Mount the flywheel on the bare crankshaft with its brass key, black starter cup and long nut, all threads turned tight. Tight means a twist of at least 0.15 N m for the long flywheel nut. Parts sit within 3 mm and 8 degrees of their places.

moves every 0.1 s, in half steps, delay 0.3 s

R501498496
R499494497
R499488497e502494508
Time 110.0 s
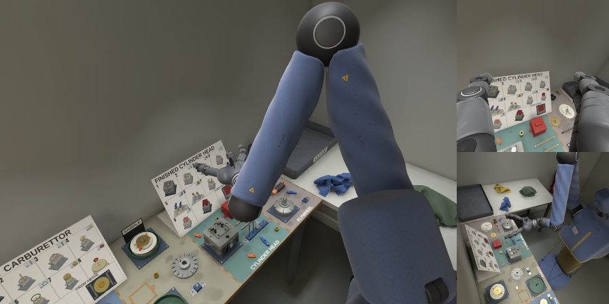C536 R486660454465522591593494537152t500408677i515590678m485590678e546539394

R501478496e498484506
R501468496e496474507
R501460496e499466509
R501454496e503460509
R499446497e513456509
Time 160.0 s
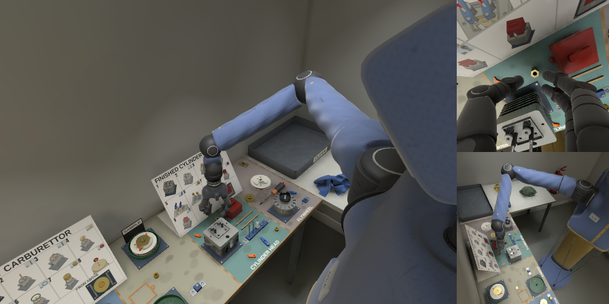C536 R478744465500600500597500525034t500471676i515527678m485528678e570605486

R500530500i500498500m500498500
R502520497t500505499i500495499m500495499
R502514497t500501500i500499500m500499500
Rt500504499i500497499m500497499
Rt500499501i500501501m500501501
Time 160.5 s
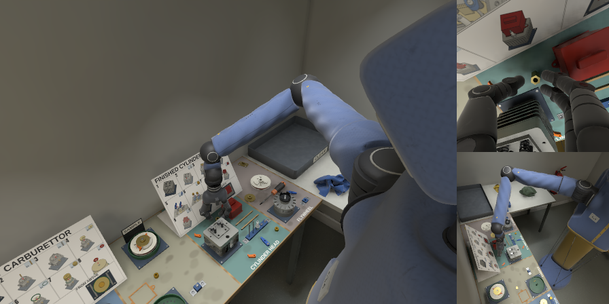C536 R478753465500600500596500528030t500473676i515525678m485526678e567608486

hold
R502498497i500502501
hold
hold
Rt500505500i500495500m500494500
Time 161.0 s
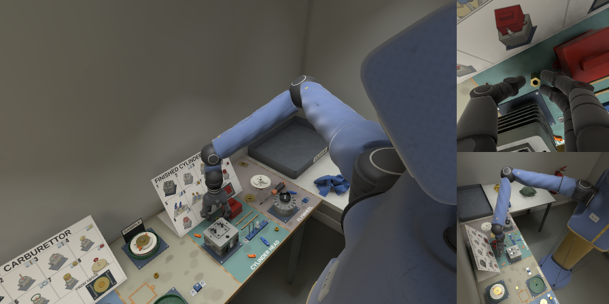C536 R478755465500600500596500528027t500474676i515524678m485525678e566609486

hold
Rt500505500i500495500
Rt500505500i500494500m500494500
Rt500505500i500495500m500494500
Rt500505500i500494500m500494500
Rt500505500i500494500m500494500
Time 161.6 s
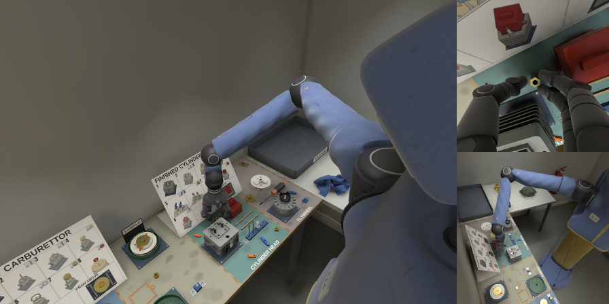C536 R478755465500600500596500528018t500479677i515520678m485520678e566609486

Rt500501500i500494500m500499500
Ri500494499
Rt500499499i500493499m500500499
Rt500507498i500495498m500494498
Rt500512496i500493497m500491497
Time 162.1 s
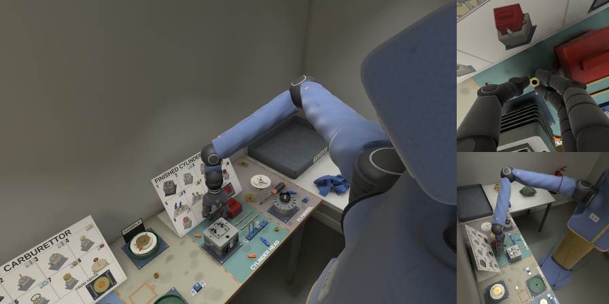C536 R478755465500600500596500528008t500483677i515514679m485514679e566609486

Rt500514495m500490497
Ri500492496
hold
hold
R501476498
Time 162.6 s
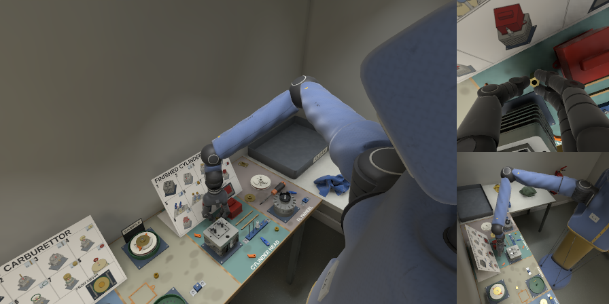C536 R478755465500600500596500528005t500484677i515512679m485513678e566609486

R499456497
R501448496e509480501
R502454497m500491496
R501472498t500513495i500490496m500490496
R501490498t500514494i500489495m500488495
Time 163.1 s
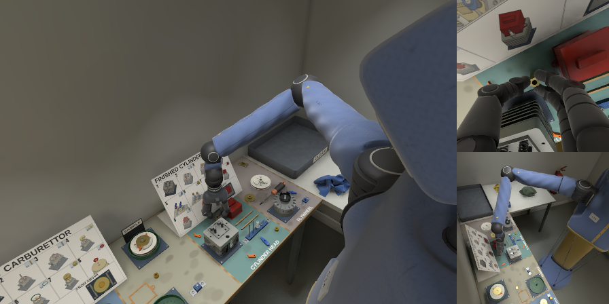C536 R478751465499600500596501528005t500485677i515512678m485513678e568608486

Rt500515493
hold
R502492497
R507472497501496498500
R516448498503494499500
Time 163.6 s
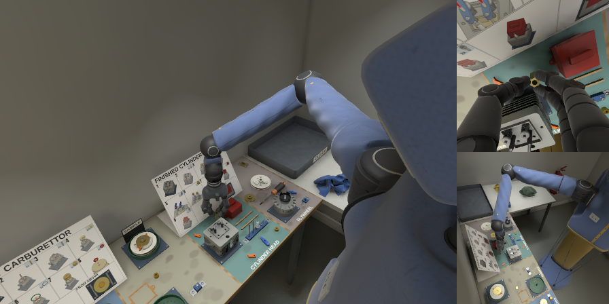C536 R478745465500600500596500528004t500485676i515512678m485512678e570605486

R539428500508492506500
R565424503515488510500
R588434506525484512500
R599450507534482514500
R610466509537480510500
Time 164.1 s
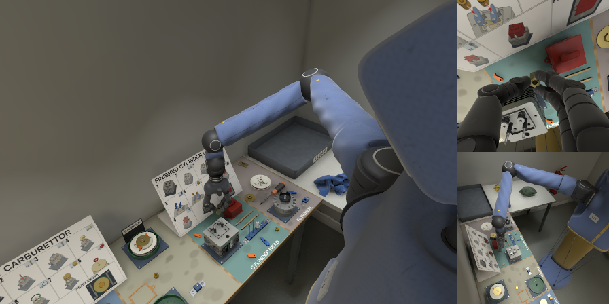C536 R482736466498600503595501532004t500485676i515512678m485512678e578602486

R618482512534478504500
R622492515523476494500
R624496516506478485500e630506448
R623498518486478478500
R621498521471478475500
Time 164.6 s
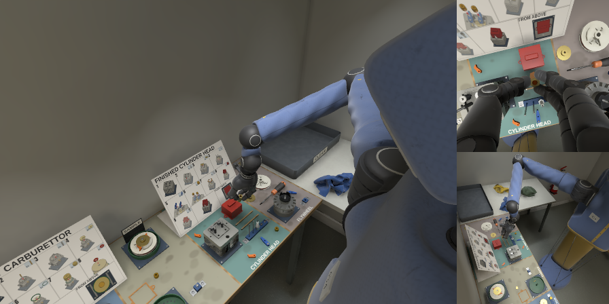C536 R509724470485594529587498549004t500485676i515512678m485512678e615602480

R618498522464478478500
R612498520465480484500e579502452
R600500517475486490500e565492457
R586500512487490494500e554480464
R565504508495492497500
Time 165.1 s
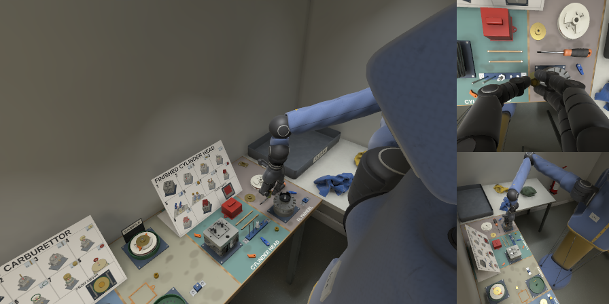C536 R543724475497599513573493567004t500485676i515512678m485512678e646603465

R543510505498494499500
R525508502
R509502501501500498500
hold
hold
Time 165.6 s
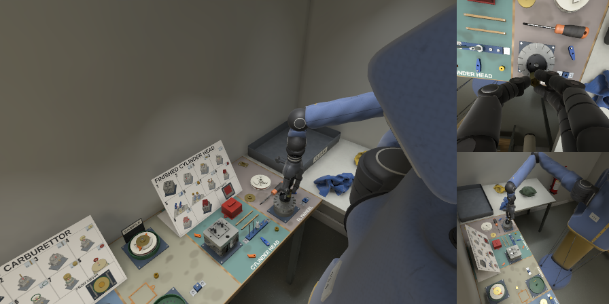C536 R564725478501600501566499575004t500485676i515512678m485512678e660600456

hold
hold
R493496503500488500500
R484498509500476500500
R482498512500474500500
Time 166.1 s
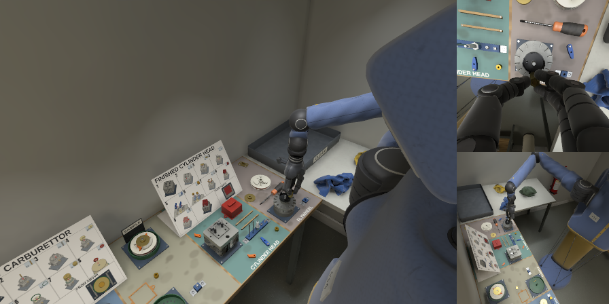C536 R565726479501600501566498575004t500485676i515512678m485512678e660599456

R482498512502474501500
R487500508502478501500e491504506
R492502504500486500500e488508507
R497506501500494500500
R498506499
